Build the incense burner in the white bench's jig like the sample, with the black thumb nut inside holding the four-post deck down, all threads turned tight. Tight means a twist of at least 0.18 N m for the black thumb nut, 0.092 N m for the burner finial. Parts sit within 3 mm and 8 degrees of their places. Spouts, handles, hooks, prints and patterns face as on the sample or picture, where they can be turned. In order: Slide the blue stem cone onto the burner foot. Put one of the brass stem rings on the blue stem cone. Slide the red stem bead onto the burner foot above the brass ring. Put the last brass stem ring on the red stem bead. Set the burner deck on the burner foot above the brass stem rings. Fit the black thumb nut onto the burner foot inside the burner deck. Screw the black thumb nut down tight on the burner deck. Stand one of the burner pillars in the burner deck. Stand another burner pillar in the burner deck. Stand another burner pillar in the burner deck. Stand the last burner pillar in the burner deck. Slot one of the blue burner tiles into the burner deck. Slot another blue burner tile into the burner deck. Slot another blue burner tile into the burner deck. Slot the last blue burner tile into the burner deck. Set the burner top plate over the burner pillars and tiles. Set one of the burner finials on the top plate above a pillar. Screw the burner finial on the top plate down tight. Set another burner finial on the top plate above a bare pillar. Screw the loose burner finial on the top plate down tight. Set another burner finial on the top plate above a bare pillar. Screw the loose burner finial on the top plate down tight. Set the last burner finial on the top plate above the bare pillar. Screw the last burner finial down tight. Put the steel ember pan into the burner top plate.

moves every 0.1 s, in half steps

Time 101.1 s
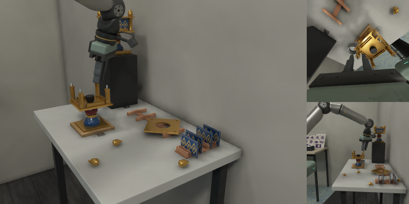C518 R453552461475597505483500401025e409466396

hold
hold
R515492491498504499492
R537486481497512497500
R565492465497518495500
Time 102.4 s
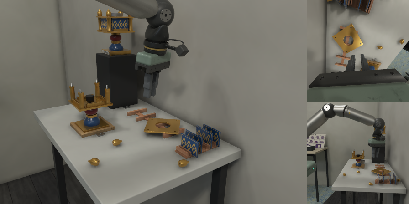C518 R499558437489599505444497417017e428476394

R597528448495526491500
R597528448495526491500
R596530447496526492500
R593532450496526492500
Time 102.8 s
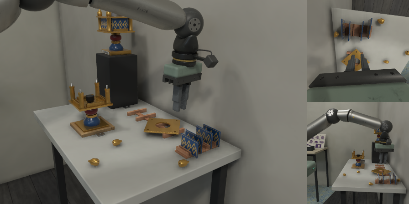C518 R520564425495600502428498430017e440487392

R584534455496524492500
R561534467497516495500
R538528479498510496500
R516514493500506497500
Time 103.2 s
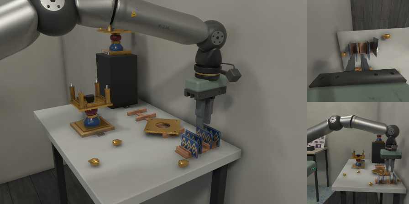C518 R534571418499600500420500441017e449498390

R504504498
hold
hold
R500504500500504500500
R500508500500508500500
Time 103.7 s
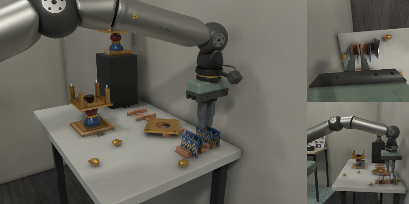C518 R535572417500600500418500442017e450499390

R501518498500508500500
R503524500500506500500
R502526501
R500524500
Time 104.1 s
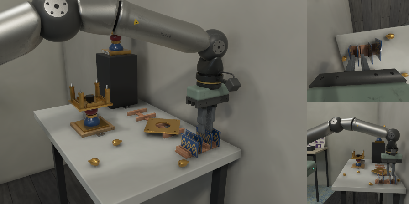C518 R535576417500600500416500446017e450501390

hold
R500504500
hold
hold
R500500500500500500484
